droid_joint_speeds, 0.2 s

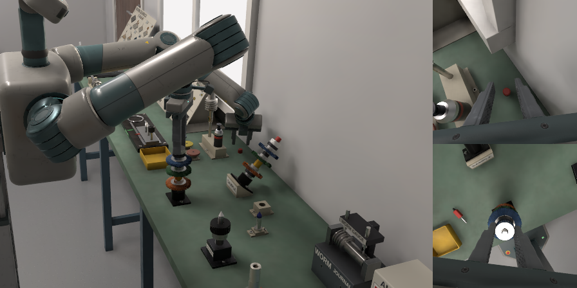R joints 123 15 -115 122 112 -62 129, 444 -17 1034, 0 0 -100, -56 -83 0, 37. L joints 96 14 -122 71 -105 84 128, 773 238 899, 24 55 -80, 92 -39 0, 42. Torso joints 707. Base. Camera -14 -1385 1730, 35 83 -43, 93 -37 5

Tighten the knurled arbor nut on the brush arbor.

[0.04, -0.02, -0.05, 0.01, 0.03, 0.05, 0.44, 1.00, 0.00, 0.00, 0.00, 0.00, 0.00, 0.00, 0.00, 0.67, 0.000, 0.000, 0.000, 0.00]
